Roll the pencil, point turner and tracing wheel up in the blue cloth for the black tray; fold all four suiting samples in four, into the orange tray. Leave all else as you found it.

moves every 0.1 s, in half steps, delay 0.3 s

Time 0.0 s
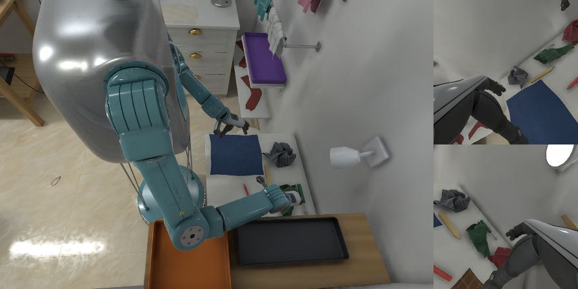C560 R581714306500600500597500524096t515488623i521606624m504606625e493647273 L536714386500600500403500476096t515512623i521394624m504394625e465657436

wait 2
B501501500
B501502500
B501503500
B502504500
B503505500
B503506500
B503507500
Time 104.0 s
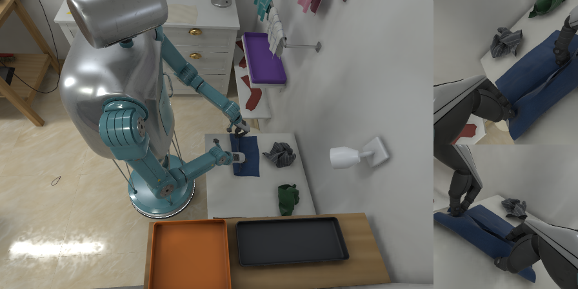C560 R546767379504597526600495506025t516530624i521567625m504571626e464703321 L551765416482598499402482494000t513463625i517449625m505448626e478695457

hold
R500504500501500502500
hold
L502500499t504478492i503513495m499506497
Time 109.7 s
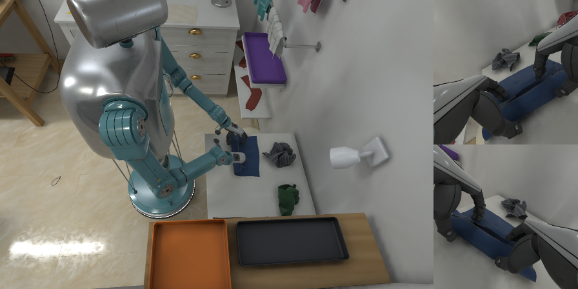C560 R546766379503596526600495506024t516530624i521567626m504571626e465703320 L547767405507597475400505493062t515492624i521415625m504415625e464701459

Lt500494500i500505500m500505500
L498500501
Li500505500m500505500
L498500501t500496500i500505500m500505500
L497500499t500496500i500505500m500505500
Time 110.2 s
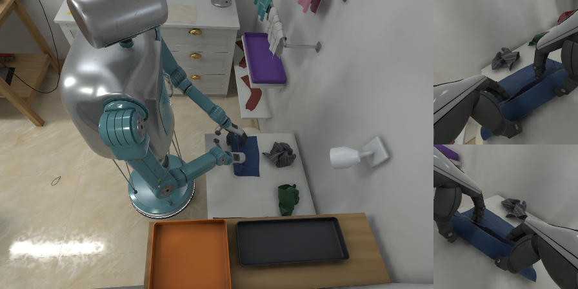C560 R546766379503596526600495506024t516530624i521567626m504571626e465703320 L547767405507597475400505493055t515488624i521418625m504418625e464701459

Lt500496500i500505500m500504500
L497500499t500496500i500505500m500505500
L497500499t500496500i500505500m500504500
L496500502t500496500i500505500m500504500
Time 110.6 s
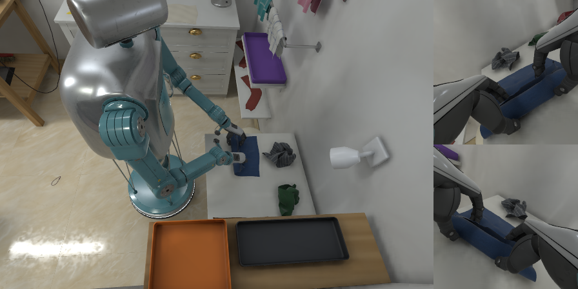C560 R546766379503596526600495506024t515530624i521567626m504571626e465703320 L546767405507597475400505493045t515483624i521424625m504423625e463701459

L496502502t500496500i500505500m500505500
Lt500496500i500506500
L497502499t500495500i500506500m500505500
L496502500t500494500i500506500m500506500
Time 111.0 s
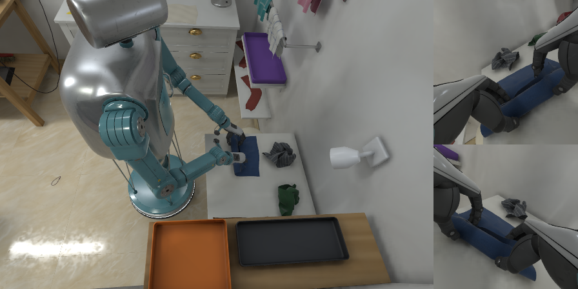C560 R546766379503596526600495506024t515530624i521567626m504571626e465703320 L546767405507597475400505493037t515480625i521429626m504427625e463702459

Lt500493500
L496504502t500498499i500502499m500507499
Lm500507499
Lt500492499i500507499m500503499
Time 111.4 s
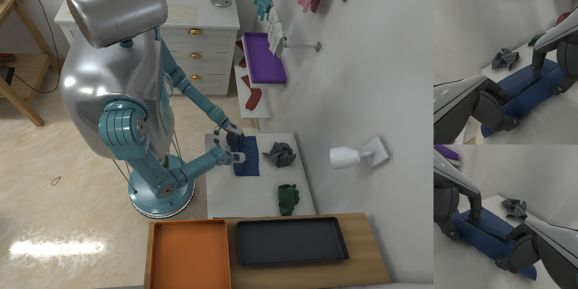C560 R546766379503596526600495506024t515530624i522567626m504571626e465703320 L545766405507596475400506493034t515480625i521431626m504430626e462702459

Lt501486498i499510498m500504498
Lt501481496i499513497m500505497
Lm500506498
hold
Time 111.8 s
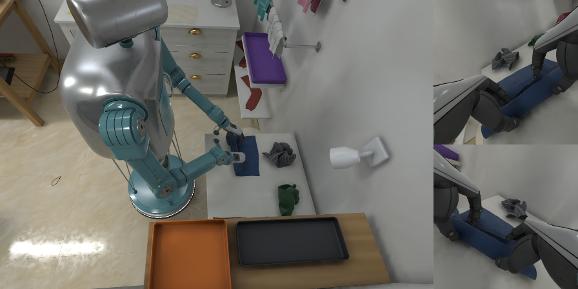C560 R546766379503596527600495507023t515530624i522566626m504571626e465703320 L545766405507596475400506493033t515480625i521432626m504431626e462702459

Lt501485497
Lt500492499i500505499m500503499
R496510500t501507498i499494498m500495498 L496510500t500495499i500504499m500503499
Rt500503500i499497499m500497499
